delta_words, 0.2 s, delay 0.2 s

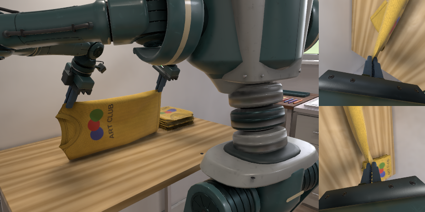R -4 173 1041, -31 89 35, -59 -46 66, 4. L -298 174 793, -47 86 21, 59 48 -65, 4. Base. Camera 1186, -1 23 97, 100 2 0

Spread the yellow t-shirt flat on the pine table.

R right 27 down 38 near 30 tipaway 0 open 1 L right 26 down 38 near 29 tipaway 0 open 1 B500500500
